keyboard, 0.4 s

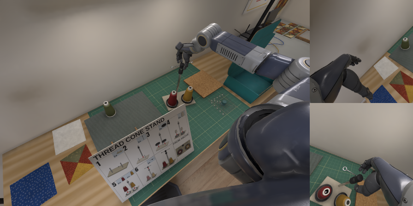R 148 460 591, 0 100 1, -32 -1 95, 44, tips 14 16 124, 23 75 126, 5 74 125, -10 41 61, -22 40 56. L -509 363 157, 0 100 0, 39 0 -92, 96, tips 15 12 123, 21 -106 124, 4 -106 125, -13 -107 122, -28 -104 102. Base. Head -23 54. Camera 734, 0 81 58, 100 0 0

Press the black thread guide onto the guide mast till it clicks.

R> r2 w2 z15 thumb 0 -8 0 index 0 8 0 middle 1 8 0 ring 0 -1 2 little -1 0 1
